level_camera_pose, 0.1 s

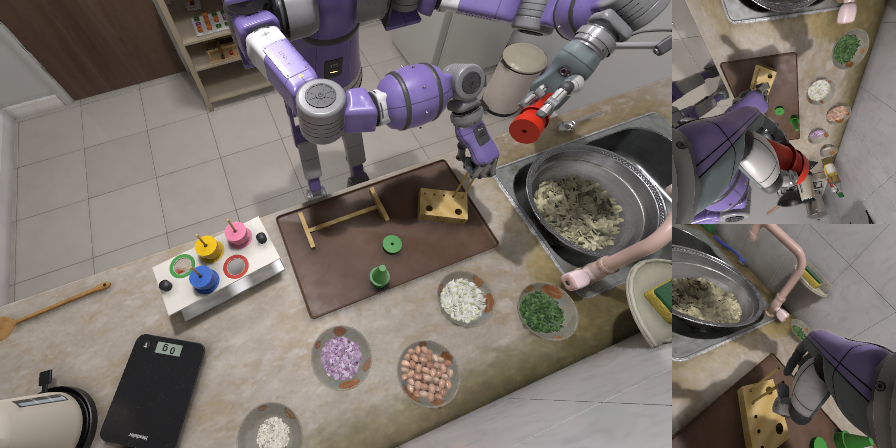R 311 697 480, -4 100 -4, 62 0 -79, 6, tips 17 32 106, 18 63 108, 6 44 74, -10 41 66. L 330 457 415, -68 6 -73, 8 -98 -16, 32, tips 15 -22 124, 24 -68 125, 7 -70 125, -10 -43 56. Base. Camera 855, -2 90 44, 100 2 0
R578674370496600496562500421006t500500500i500500500m500500500r500500500 L582614354432506427508402484032t500500500i500500500m500500500r500500500 B500500500

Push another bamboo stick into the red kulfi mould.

R577679370496600496562500421000t500505500i500495500r500500499 L582614354432506427508402484016t505459484i497520493m498520491
